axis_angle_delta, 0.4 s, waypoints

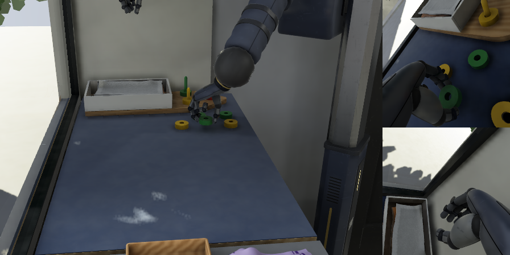R 623 195 1293, 0 0 -100, 99 13 0, 20, tips 15 29 124, 21 64 125, 4 65 125, -13 65 121, -28 66 109. L 291 235 979, 0 0 -100, -98 -21 0, 40, tips 15 -18 125, 23 -73 125, 7 -73 126, -10 -41 62, -22 -39 57. Base. Camera -416 1414 1544, 50 -77 -40, -84 -55 1

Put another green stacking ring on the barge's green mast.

right position: 0.0 0.0 0.0; gripper: 2.0; thumb: 0.0 0.0 0.0; index: 0.0 0.0 0.0; middle: 0.0 0.0 0.0; ring: 0.0 0.0 0.0; little: 0.0 0.0 0.0
left position: 2.1 -1.9 3.2; rotation: 0.00 -0.03 -1.00 2.1; gripper: 3.6; thumb: 0.0 -0.2 -0.1; index: 0.0 0.1 0.0; middle: 0.0 0.2 0.0; ring: 0.0 0.0 0.3; little: 0.0 0.0 0.2
base: 0.0 0.0 0.0
